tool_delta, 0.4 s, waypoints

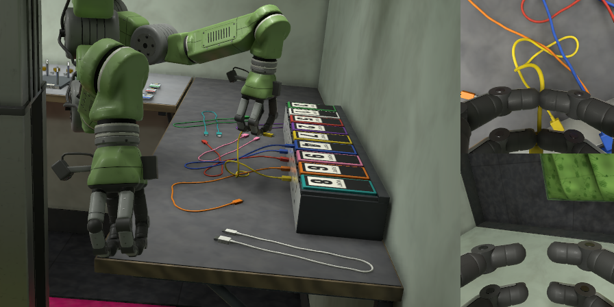R -114 394 716, 12 91 -39, 10 38 92, 15, tips 18 -16 130, 18 16 130, -18 15 130, -18 -16 130. L 88 394 1359, -4 100 2, 53 0 85, 0, tips 18 7 131, 18 -5 131, -18 -8 130, -18 8 130. Base. Camera 523, 3 31 95, 100 -8 0

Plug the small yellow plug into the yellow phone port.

R500500500500500500499t500500501i500500501m500500500r500500500 L539584513502502455500t500482486i500527477m500526480r500474479 B500500500
